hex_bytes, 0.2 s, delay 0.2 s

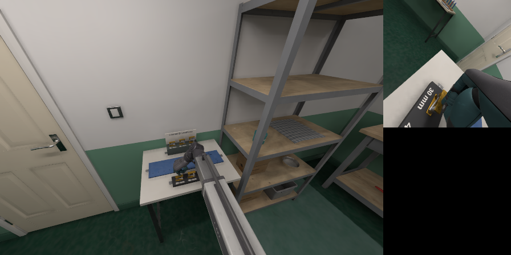R -76 718 552, -2 100 9, -96 1 -26, 0, tips 21 44 80, 18 50 119, 6 37 87, -9 31 78, -19 32 71. Base. Camera 782, 0 53 85, 100 0 0

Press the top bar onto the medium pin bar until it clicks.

7EF6447A1800800800FFF8008008008047ED7FE800800800800800800800800800800800800
